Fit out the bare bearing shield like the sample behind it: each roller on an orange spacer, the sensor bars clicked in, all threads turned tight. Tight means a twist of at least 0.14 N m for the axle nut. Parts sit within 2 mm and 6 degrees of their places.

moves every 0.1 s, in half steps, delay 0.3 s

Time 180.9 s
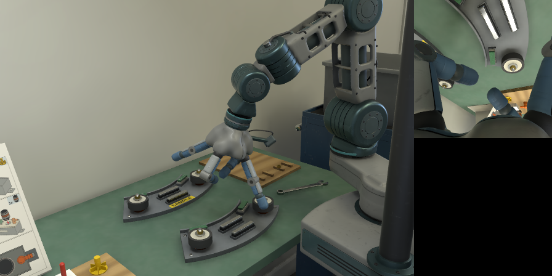C520 R503611488469595508449490415024t500479627i624500638m500522628r376500639e586515502

R561496606507512495500
R561498606508512493500
R559502605508512493500
R558506607507512495500
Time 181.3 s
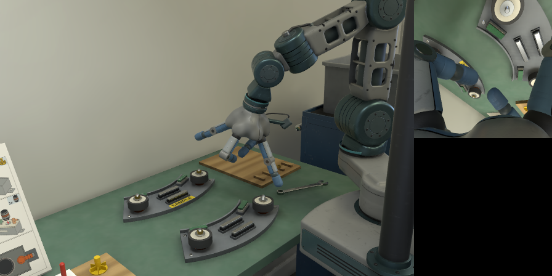C520 R517609511472595515442496418024t500479627i624500638m500522628r376500639e601515505

R560510608507512495500
R561514606507512495500
R557522604507510495500
R556526601504510493500
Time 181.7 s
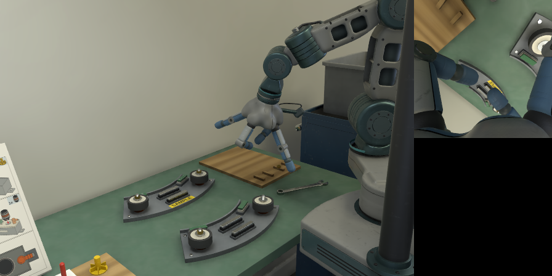C520 R529609533477595522436502424024t500479627i624500638m500522628r376500639e607515503

R552534597487510486500
R547540589472510480500
R535548574464506478500
R526550553467504482500
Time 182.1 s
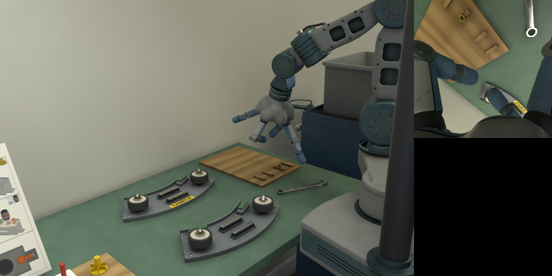C520 R542614555484596525430507428024t500479627i624500638m500522628r376500639e603516507

R515544531481504489500
R507534513493502496500
R501516503
R500504500
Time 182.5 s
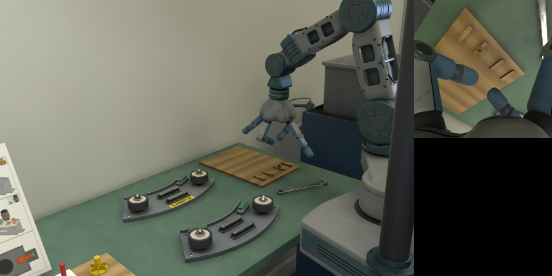C520 R550624569499600501428500431024t500478627i624500638m500522628r376500639e590521523

hold
hold
hold
R502514501
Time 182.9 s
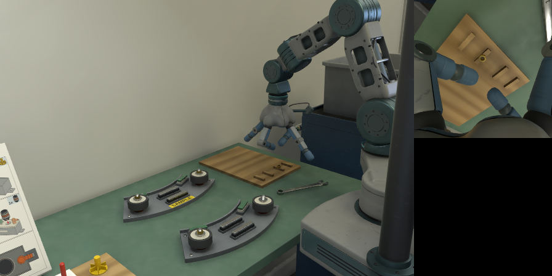C520 R550628569499600500428499431024t500478627i624500638m500522628r376500639e589521524

R504530500
R511544501504500502500e500514513
R513552500
R511550501504500502500
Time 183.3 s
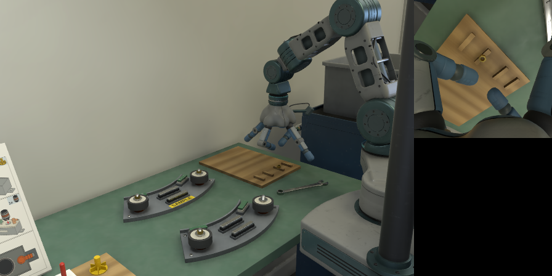C520 R551630569499600500428500431024t500478627i624500638m500522628r376500639e589522526

R502544501
R500534500
R501522498
hold
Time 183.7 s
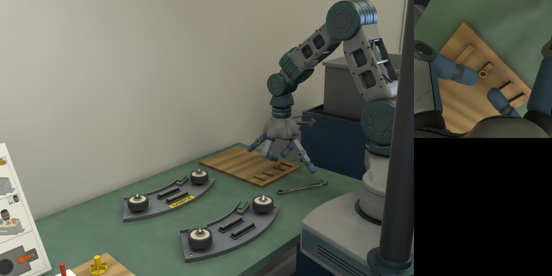C520 R552640570498600502428500431024t500478627i624500638m500522628r376500639e587525529

hold
hold
hold
Rt500505500m500495500
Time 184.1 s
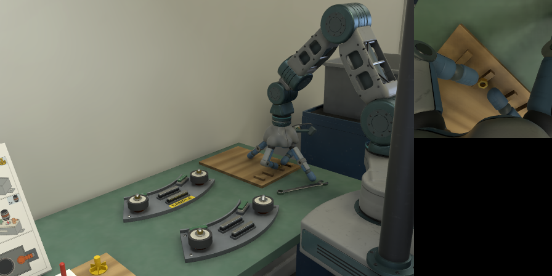C520 R553644570498600502428500431024t500478627i624500638m500522628r376500639e586526530

hold
Rt500505500m500495500
Rt500505500m500495500
Rt500505500m500495500
Rt500505500m500495500
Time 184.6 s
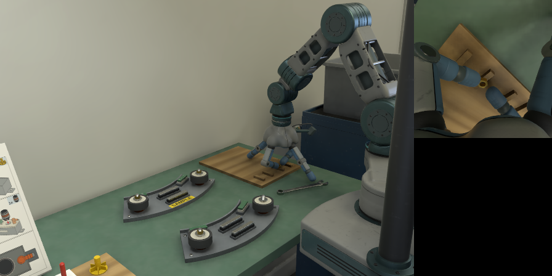C520 R553644570498600502428500431015t500483627i624500638m500517628r376500639e586526530

Rt500505500m500495500
Rt500505500m500495500
R500502500t500500499m500499499
Rt500501498i497500503m500498497r503500502
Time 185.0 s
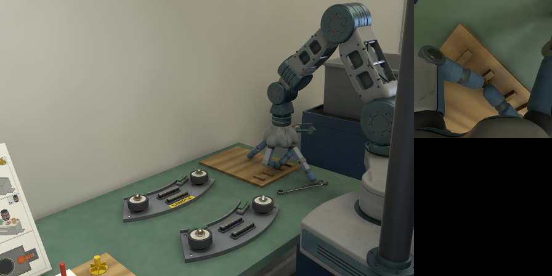C520 R553644570498600502428500431005t500489628i624500638m500512628r376500639e586526530

R500500500i495500504r504500504
R500482500i495500505r505500505
R500460500i496500504r507500505
R497430496498496499500i494500504r504500503
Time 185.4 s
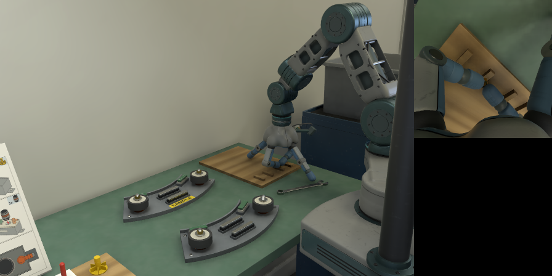C520 R553644570498600502428500431005t500489628i622500640m500512628r379500640e586526530

R497408489501490498500i497500502r503500502
R492408473514478503500i498500501r504500503
R489424458529466509500i496500503
R488442450539460512500
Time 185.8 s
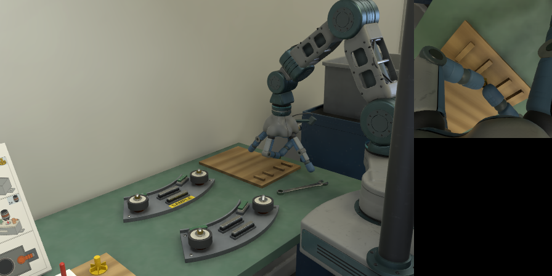C520 R552630569498600503430501429005t500489628i615500645m500512628r384500645e591521524

R488458448540458510500
R484464441527450501500
R478466431514440492500
R475472425506434485500
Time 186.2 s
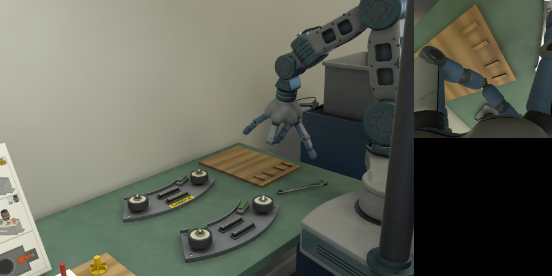C520 R549617560487596526451517414005t500489628i612500648m500512628r388500648e606516506

R474480422507432483500
R474488422507432483500
R476494423506432485500
R476500423507432488500e504496505
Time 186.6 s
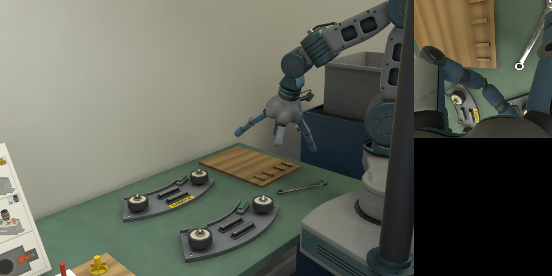C520 R544611544483595527497527404005t500489628i612500648m500512628r388500648e614516501

R476504423507432488500e495494504
R477512421508432489500e488498505
R474520422507432488500
R475530425503432486500
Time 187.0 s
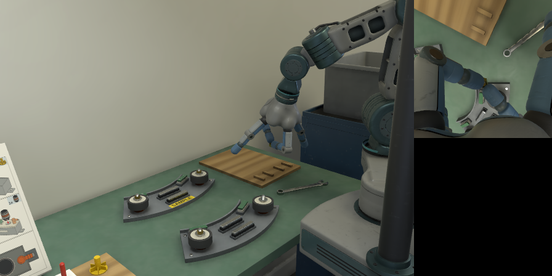C520 R539610528480595523546530417005t500489628i612500648m500512628r388500648e615515502

R475536429496436482500
R478540440488446473500
R480544453481456467500
R486550467482468470500
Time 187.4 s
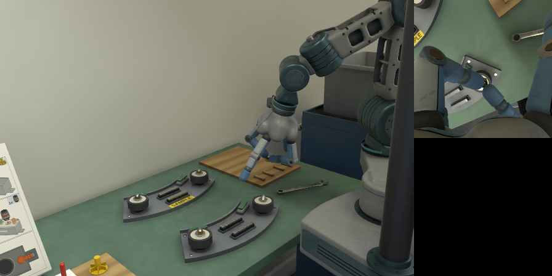C520 R534616512480597516583525450005t500489628i612500648m500512628r388500648e607515504

R490554476486476479500t500501498m500499499
R494546485492486489500
R498534492
R501518498
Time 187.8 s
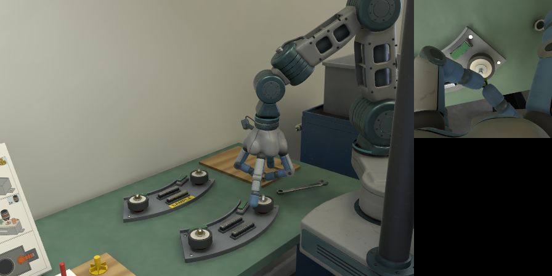C520 R531627503499600501596501473005t500489627i612500648m500512628r388500648e588517504

hold
hold
hold
hold
